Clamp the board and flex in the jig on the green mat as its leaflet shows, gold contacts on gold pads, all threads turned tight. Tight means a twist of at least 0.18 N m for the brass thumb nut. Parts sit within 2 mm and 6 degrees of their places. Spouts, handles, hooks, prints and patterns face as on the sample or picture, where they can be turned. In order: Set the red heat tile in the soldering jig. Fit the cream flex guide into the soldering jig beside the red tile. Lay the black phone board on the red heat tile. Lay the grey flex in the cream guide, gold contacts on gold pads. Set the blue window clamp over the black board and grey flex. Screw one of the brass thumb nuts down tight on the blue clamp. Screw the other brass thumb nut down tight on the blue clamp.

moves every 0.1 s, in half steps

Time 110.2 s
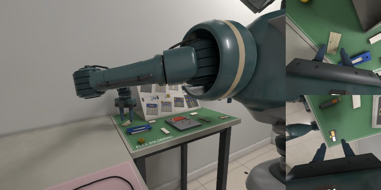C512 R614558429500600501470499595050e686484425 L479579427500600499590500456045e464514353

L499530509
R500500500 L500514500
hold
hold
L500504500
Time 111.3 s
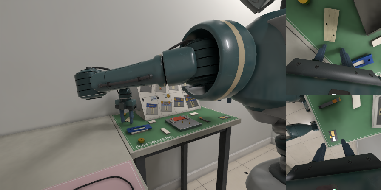C512 R613558430500600501470499595050e686484425 L479580427500600500590500456045e464515354

L501470498
L500482500
L500494500
hold
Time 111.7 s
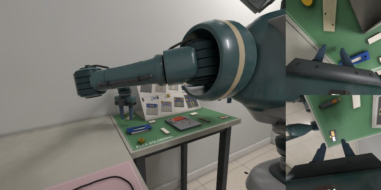C512 R614558430500600501470499595050e686484425 L479575427500600499590500456045e464514354

hold
hold
L502500520500496500500
L503498544500490500500e513498541
L507496570500484500500e523496566
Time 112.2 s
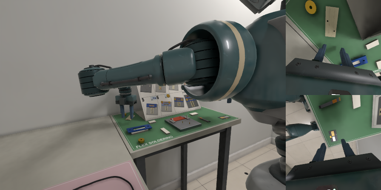C512 R613558429500600501470499595050e686484425 L480575432500600499591500459045e465514358

L507496584500482500500
L508496575502484501500
L507496554502488501500
L501498529
